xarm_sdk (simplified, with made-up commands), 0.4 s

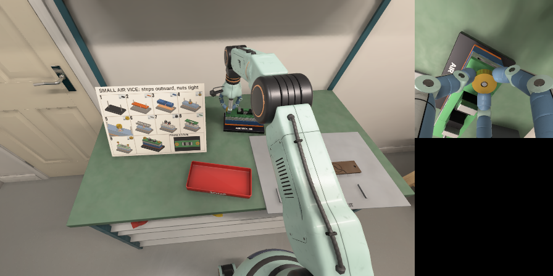R 674 43 105, -1 0 -100, 98 -18 -1, 24, tips 0 -19 147, 18 10 146, -17 11 146. Base. Head -5 52. Camera 43 203 700, 61 -5 -79, -9 -100 0
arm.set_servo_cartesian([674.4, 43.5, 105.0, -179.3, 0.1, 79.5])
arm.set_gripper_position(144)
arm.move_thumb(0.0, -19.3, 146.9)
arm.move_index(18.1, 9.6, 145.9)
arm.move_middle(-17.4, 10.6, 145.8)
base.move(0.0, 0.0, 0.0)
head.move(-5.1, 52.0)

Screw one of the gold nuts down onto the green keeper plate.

arm.set_servo_cartesian([675.4, 44.0, 103.9, -179.7, 0.5, 24.2])
arm.set_gripper_position(57)
arm.move_thumb(0.0, -9.6, 142.9)
arm.move_index(7.3, 4.7, 141.1)
arm.move_middle(-8.4, 3.6, 141.8)
base.move(0.0, -0.1, 0.0)
